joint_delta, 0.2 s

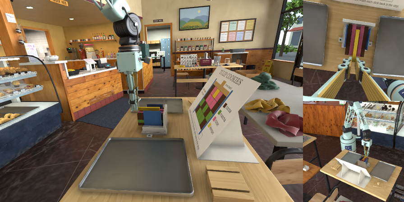R joints -23 30 108 0 43 57, 684 280 119, -1 0 -100, -55 -83 1, 12. Torso joints 58. Base. Camera 489 -356 367, 38 86 -33, 90 -42 -5

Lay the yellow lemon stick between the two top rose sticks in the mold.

R501502506502487499498 B500500500
